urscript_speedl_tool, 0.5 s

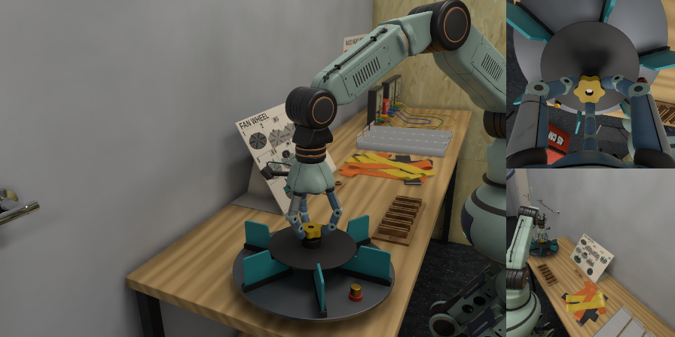R 96 403 745, -1 100 -1, 73 1 68, 40, tips 0 -29 147, 22 14 146, -26 14 146. Base. Camera 529, -2 34 94, 100 6 0

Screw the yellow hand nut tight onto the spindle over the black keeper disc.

speedl(in_tool([-0.001, 0.002, -0.003, 0.01, -0.01, -0.42]), a=5)
rq_move(161)
set_thumb([0.000, -0.040, 0.009])
set_index([0.051, 0.022, 0.017])
set_middle([-0.044, 0.034, 0.016])
set_base([0.000, 0.000, 0.000])
